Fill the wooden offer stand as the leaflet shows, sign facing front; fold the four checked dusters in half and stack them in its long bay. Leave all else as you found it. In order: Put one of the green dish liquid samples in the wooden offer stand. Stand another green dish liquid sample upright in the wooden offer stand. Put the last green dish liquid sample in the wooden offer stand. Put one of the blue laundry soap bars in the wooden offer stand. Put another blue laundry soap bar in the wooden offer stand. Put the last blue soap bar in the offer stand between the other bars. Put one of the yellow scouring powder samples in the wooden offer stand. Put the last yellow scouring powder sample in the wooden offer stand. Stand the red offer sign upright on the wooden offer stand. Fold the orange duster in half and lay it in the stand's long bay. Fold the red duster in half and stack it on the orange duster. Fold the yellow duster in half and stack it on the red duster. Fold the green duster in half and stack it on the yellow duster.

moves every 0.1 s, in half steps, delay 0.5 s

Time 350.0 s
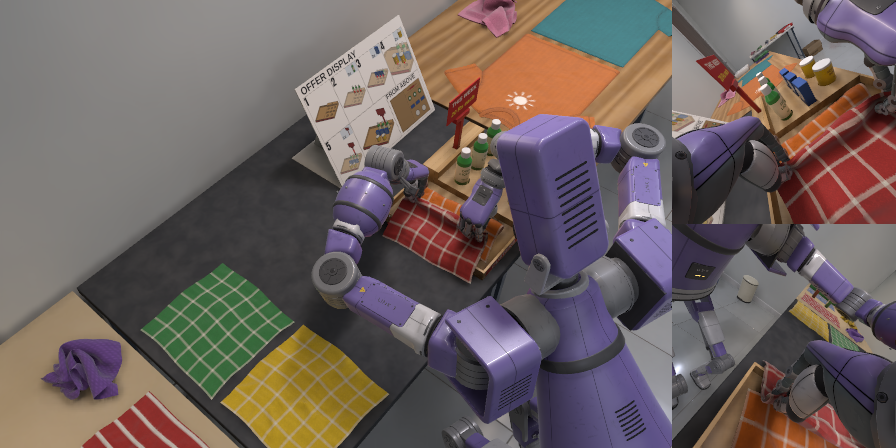C551 R575798483500600500435500424000t515535623i524546624m503545625r488547622e661755507 L539798514500600500434500425000t517454621i521441626m504444624r487447621e494768432

R515510517 L515510517
R515510517 L513510515
R515510517 L515510515
R515510515e509496496 L515510517
R513510515 L513510515
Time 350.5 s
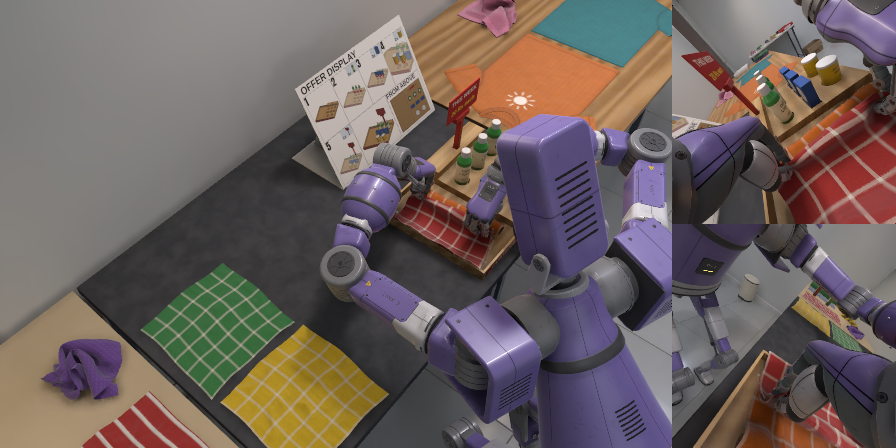C551 R579801488500600500434500424000t515535623i524546624m503545625r488547622e666758506 L544801519500600500434500425000t517454621i521441626m504444624r487447621e498769436

R510508512 L510508512
R507504507 L509504508
R505502505 L505502505
L502502502
hold
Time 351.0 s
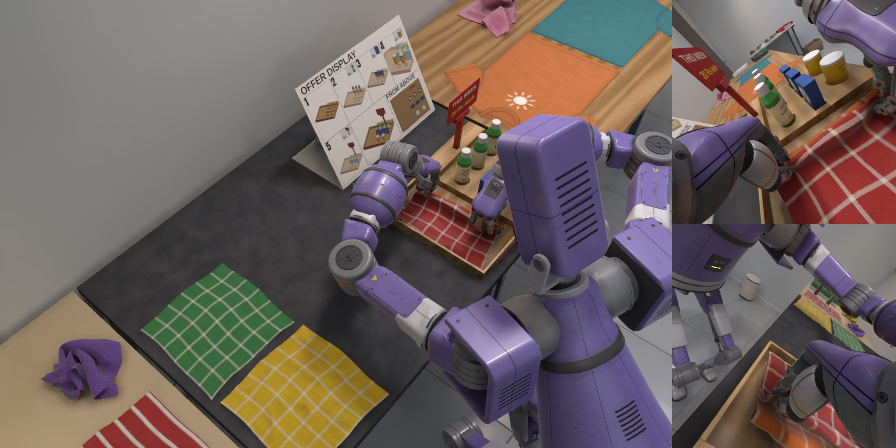C551 R583804493500600500435500424000t515535623i524546624m503545625r488547622e669759504 L548804524500600500434500425000t517454621i521441626m504444624r487447621e502770441

hold
hold
Rt502518493i496491496m501497497r500502500 Lt501490495i499513495m500503498r500499500
Rt501508497i497501499m500506499r499508500 Lt499501500i500506498m500498500r500494500
Rt501496500i499514501m500517501r500516500 Lt499513502i500497499m500493501r500490500
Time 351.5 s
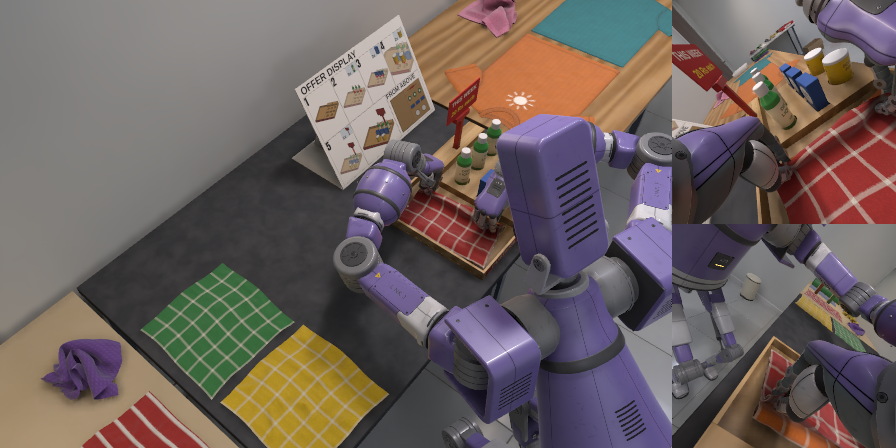C551 R585806495500600500435500424000t515535623i524546624m503545625r488547622e670759504 L550806526500600500434500425000t517454621i521441626m504444624r487447621e504770443

Rt501491501i500518500m500520501r500517500 Lt499517503i501493500m500491502r500490500
Rt502488502i499518500m501515501 Lt499517502m500493501r500492500
Rt500493501i499510500r500506500 Lt499509501
Ri500503501m500501500 Lt500503501i500499500
Rt500501500i500499500
R500500502t500501500 Lt500499500
hold
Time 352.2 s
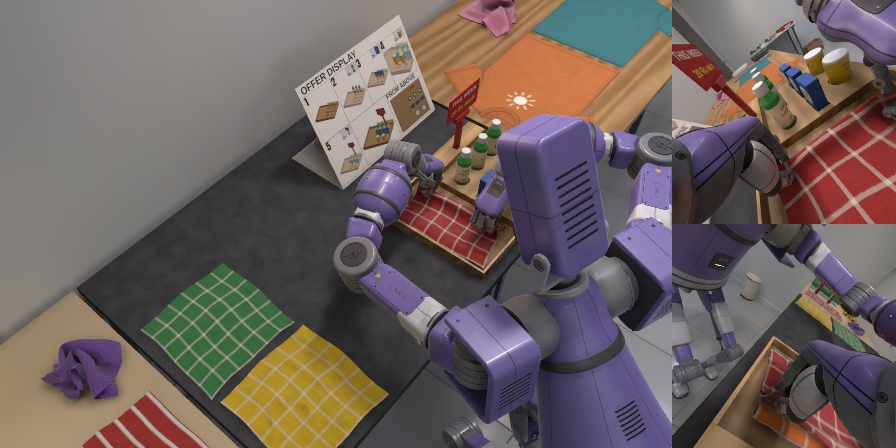C551 R585806495500600500435500424010t515533623i522558625m503560625r487561622e670759504 L550806526500600500434500425010t516464623i521439625m504438625r487438621e504770442

hold
L500498500
hold
hold
hold
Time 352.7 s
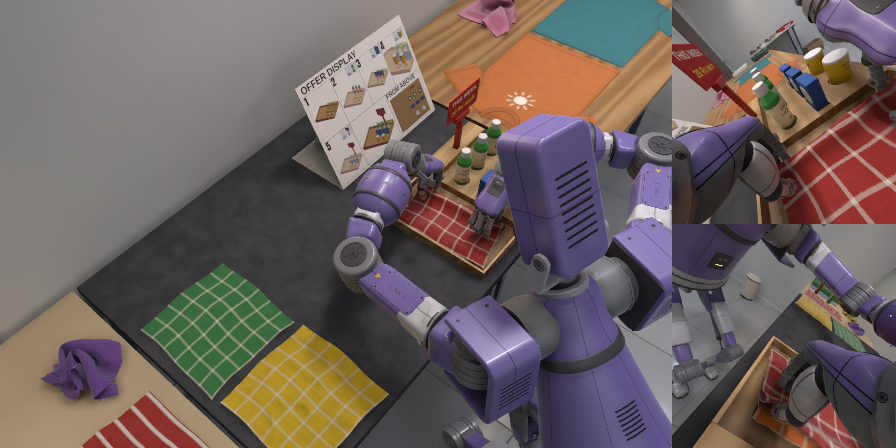C551 R585806495500600500435500424024t515527624i521566625m504566625r487567622e670759504 L550806526500600500434500425022t515472624i521435625m504434625r487434621e504770442

R502500500
hold
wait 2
R500496500 L500496500
R498492500502500498500 L500492500502500498500
R498486500505500497500 L500486498505500497500
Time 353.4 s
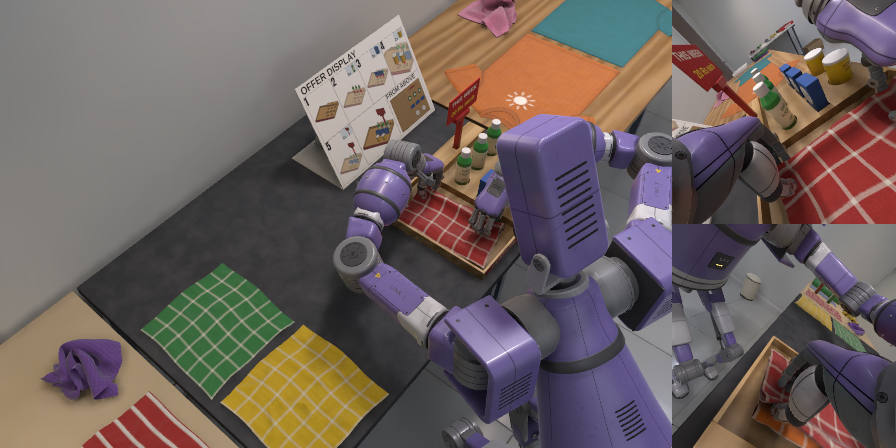C551 R585806496500600500435500424024t515527624i521566625m504566625r487567622e670759504 L550805526500600500434500425022t515472624i521435625m504434625r487434621e504770443

R498480500505500495500 L498482498505500495500e489492492
R496478497507500493500 L499480496505500495500
R493480496507500493500 L498480491507500493500
R489484492507500493500 L495484487508500491500
R484490489508502491500 L492492480508500491500
R480496486510500492500 L493496476510500492500
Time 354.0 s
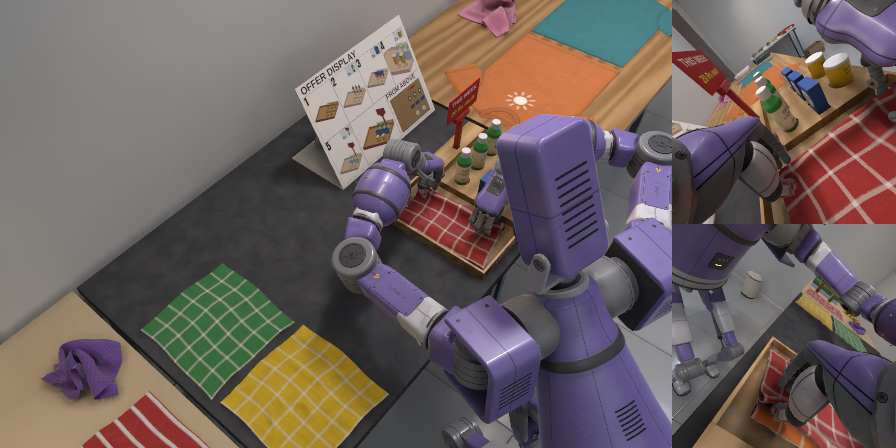C551 R585803496501600502435502424024t515527624i521566625m504566625r487567622e670758504 L550803526502600502434503425022t515472624i521435625m504434625r487434621e503770442

R479500483510500492500 L491500474510500492500
R481506484507500493500 L491508474507500493500
R481514484507500493500 L491514476507500493500
R480520486507500493500 L492518478508500491500
R484518489507500493500 L491518482506500493500
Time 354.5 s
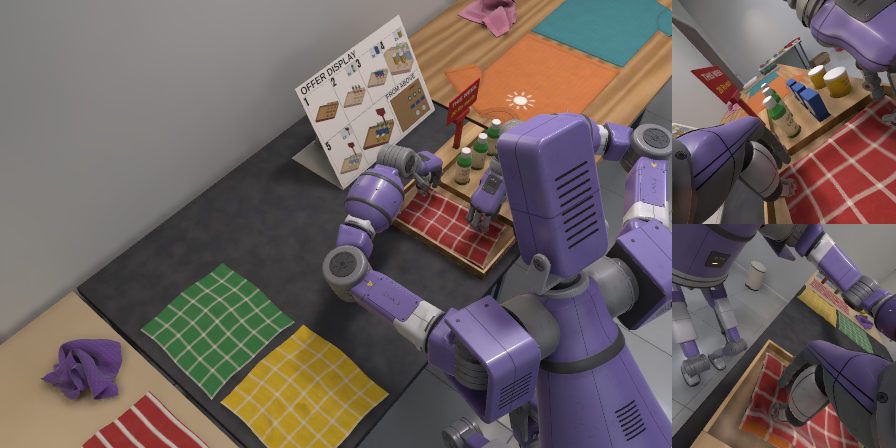C551 R583799494508599508435511425024t515527624i521566625m504566625r487567622e665754505 L549799523508599509435512425022t515472624i521435625m504434625r487434621e499771437

R490514490505500495500e481488502 L493516486505500495500
R493510494e485492501 L498510491
R496506497502500498500 L499504496
hold
L500498500
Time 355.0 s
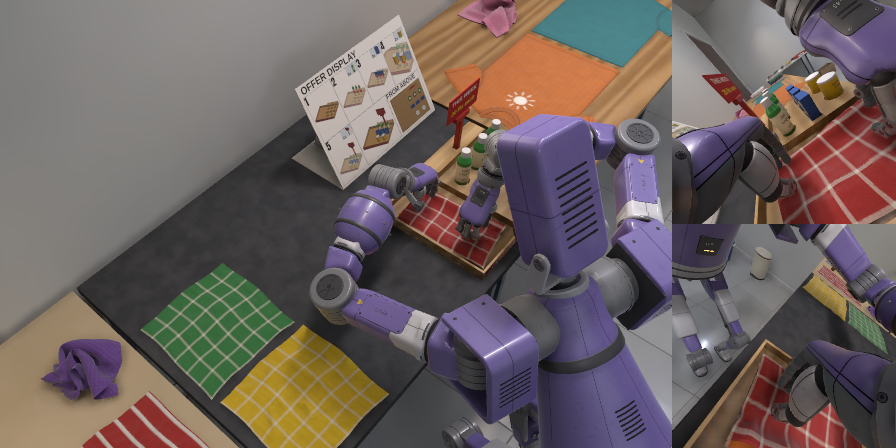C551 R578802490515598516436522427024t515527624i521566625m504566625r487567622e657752508 L547801517515597517436522426022t515472624i521435625m504434625r487434621e492776427

hold
hold
R500504500 L500504500
R500506500 L500508500
R500510500 L500512500
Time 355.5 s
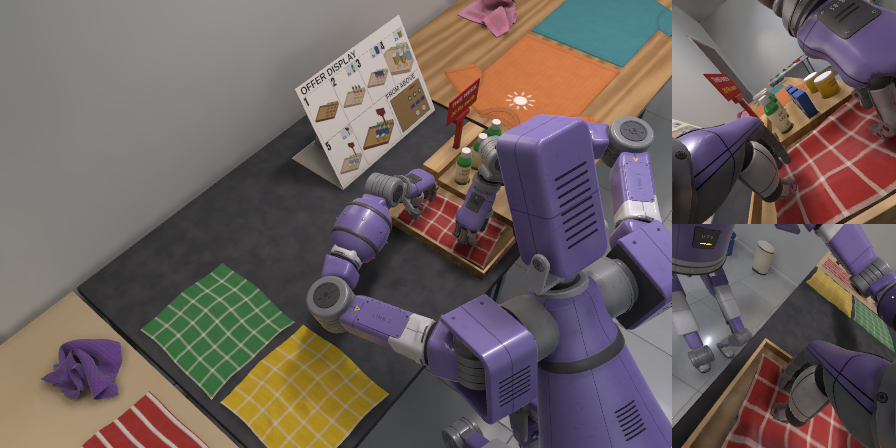C551 R576804489517596520437526427024t515527624i521566625m504566625r487567622e653751508 L546804515517597519437526427022t515472624i521435625m504434625r487434621e491779424

R500514500 L500514500
R500516500 L500516500
R500516500 L500516500
R500510502 L500510502
R502506502 L502506502
R503504505 L505504505
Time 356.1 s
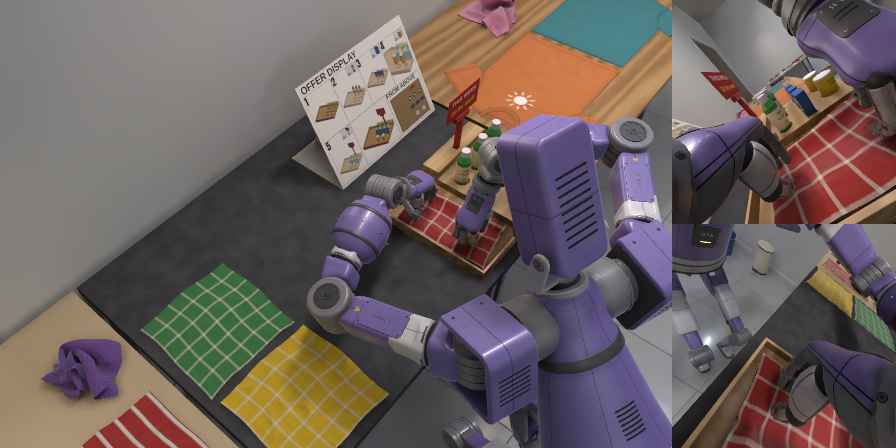C551 R576805489517597520437526427024t515527624i521566625m504566625r487567622e653751508 L546805515517597519437526427022t515472624i521435625m504434625r487434621e491780424

R507502507 L507502507
R510500510 L509500508
R510500510 L508500510
R510502510i501500501m501500500 L510502510
R508502512 L510502510
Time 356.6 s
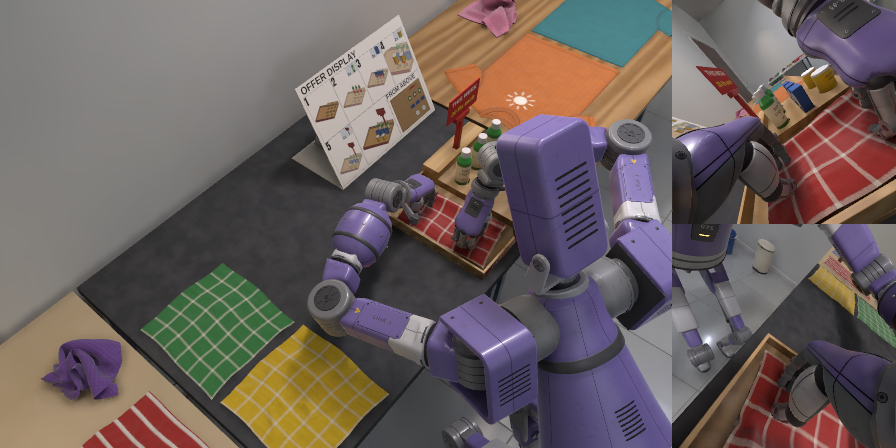C551 R576808489517597520437526427024t515527624i521566625m504566625r487567622e653753508 L546808515517597519437526427022t515472624i521435625m504434625r487434621e491781423

R510500512 L510500512e506494509
R510502510 L508500512e504492509
R509502508i500501500 L507500507
R505502505m499500500 L505500505t500500501
Ri499501500
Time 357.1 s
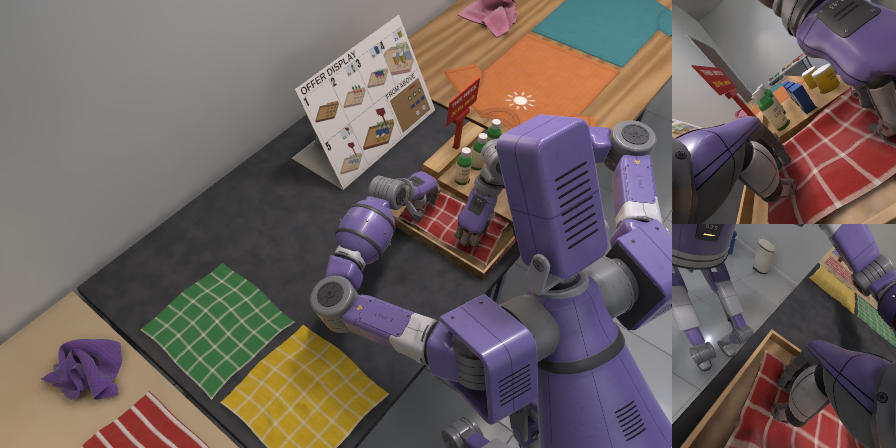C551 R578809491517597520437526427024t515527624i521566625m504566625r487567622e656754508 L549809517517597519437525427022t515472624i521435625m504434625r487434621e493782426

hold
hold
hold
R500498502 L500500500t500500499
R500496502 L500496500
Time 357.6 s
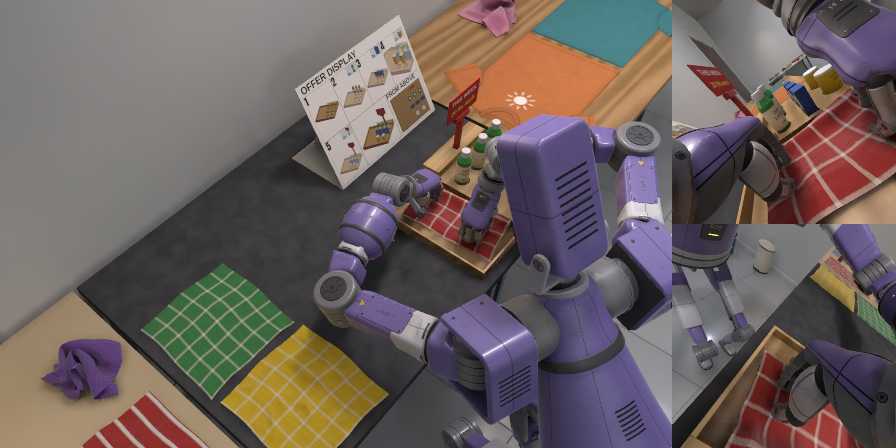C551 R580809494517597519436526427024t515527624i522566626m505566625r487567622e658754507 L550809519517597519437525427022t515472624i521435625m504434625r487434621e494781429

R498490500 L500490500
R498486498 L498486500
L498490500
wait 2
R498494498500500502500t500494500i500505500m500506500r500506500 L498494500t500506500i500494500m500494500r500494500
R499488496t500489500i500511500m500511500r500511500 L495490497t500512500i500488500m500488500r500488500
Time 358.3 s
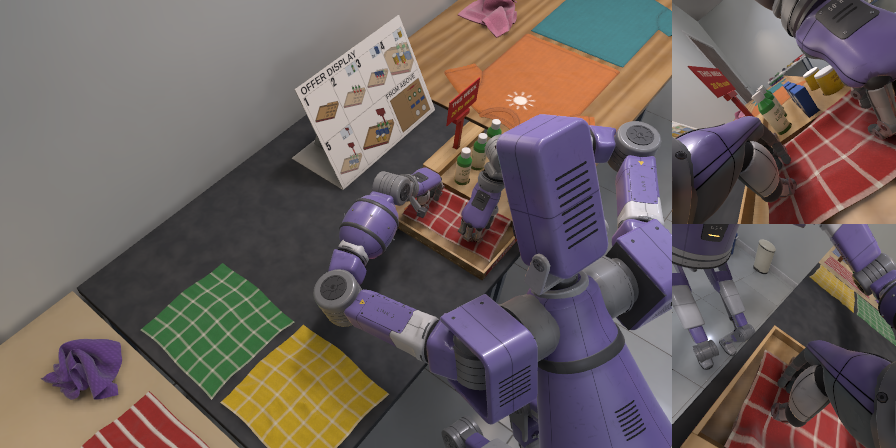C551 R581808494517597519437526427024t515527624i521567626m504566625r487567622e658754507 L551808520517597519437525427022t515472624i521435625m504434625r487434621e494780429

R500490492498500502500t500484500i500515500m500516500r500513500 L491490494498500502500t500516500i500484500m500484500r500484500
R499494487495500503500t500484500i500516500m500516500r500514500 L487492493495500503500t500517500i500483500m500484500r500485500
R499496487495500505500r500511500 L485494495495500505500m500489500r500489500
R499494487495500505500t500494500 L485496495495500505500
R499494485495500503500 L485498493495500503500
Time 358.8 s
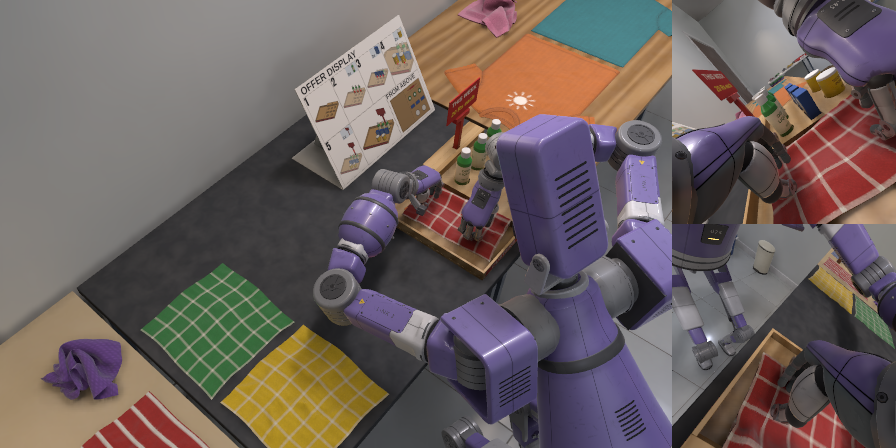C551 R580806494516597519436526427029t515525624i521569626m504569625r487570622e658753507 L550806520517597519437526427028t515475624i521432625m504431625r487431621e494779429

R499496485495500503500 L485498493495500503500
R499498487495500505500 L485496495495500505500
R498498489495500503500e504498499 L487498495
R498502489498500502500e504494499 L491502494498500502500
R498506491498500502500 L491508494498500502500
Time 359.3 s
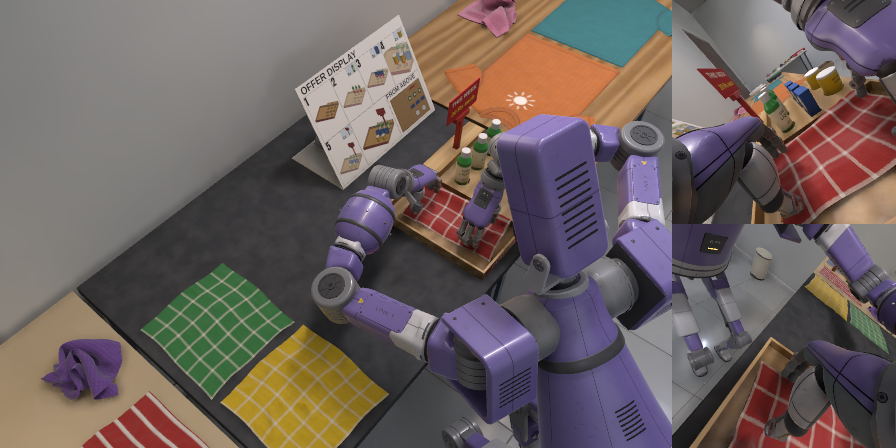C551 R580804491514598516436521426065t515507624i521587626m504587625r487587622e659753507 L547804518514598516436521426065t515493624i521413625m504413625r487413622e493777428

R499510496 L495510497
R500512498 L498512500
R500510498 L498508500
L498506500
R500502500
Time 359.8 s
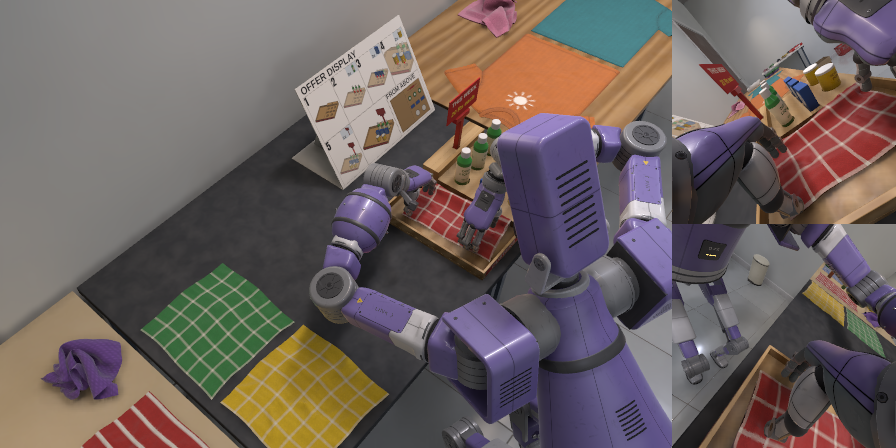C551 R579803487511599513435516426066t515506624i521587626m504587625r487587622e660753507 L543804516511599512435517426066t515494624i521413625m504413625r487412621e492775427

hold
hold
hold
R500504500 L500502500
R498508500 L500506500
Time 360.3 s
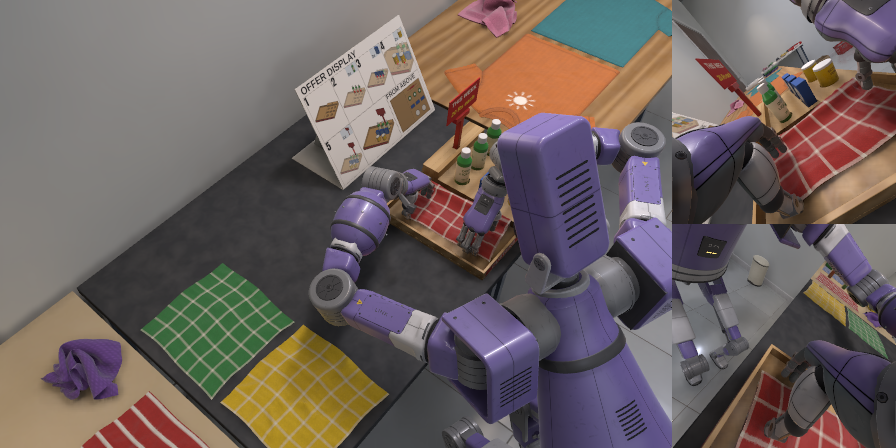C551 R579806486510599512435516426066t515506624i521587626m504587625r487587622e660754507 L542806516510599512435516425066t515494624i521413625m504413625r487412621e492776426

R498510500 L500512500
R500512500 L500514500
R502512500 L500512500
R504508503 L502508502
R507504507 L505504505
R508502510 L507504507
R510502512 L507504507
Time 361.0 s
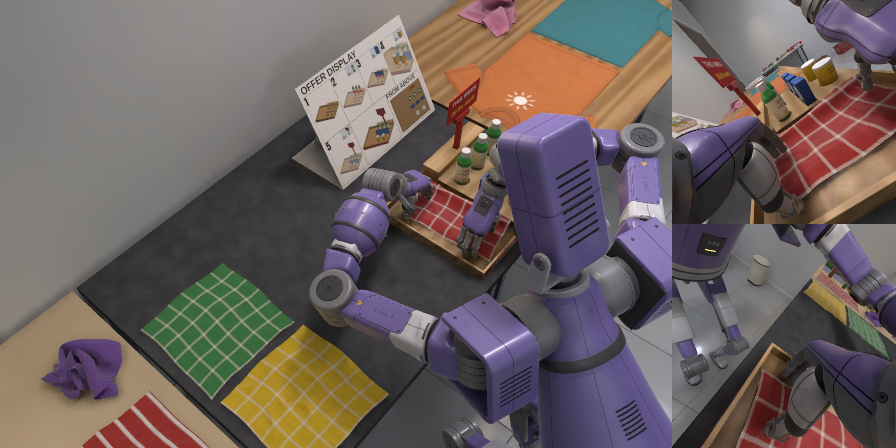C551 R579807486510599512435516426066t515506624i521587626m504587625r487587622e660755507 L542807516510599512435516425066t515494624i521413625m504413625r487412621e492777426

R510502512 L507504507
R508500510 L507504507t500497501
R508500510i501499499 L509504508t500496501
R506502509 L507504507
R505502507 L505504505t501495500
